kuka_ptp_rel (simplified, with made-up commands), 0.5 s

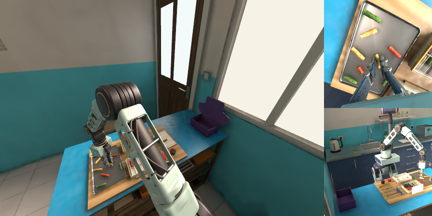R joints -13 40 10 97 -9 44 -15, 517 181 48, -1 0 -100, 66 -75 -1, 13. Torso joints 346. Base. Camera -2 91 687, 75 -42 -51, -49 -87 0

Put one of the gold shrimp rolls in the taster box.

PTP_REL {A1 0.47, A2 -7.49, A3 -1.19, A4 4.20, A5 2.79, A6 2.84, A7 5.54}
GRIP(12.5)
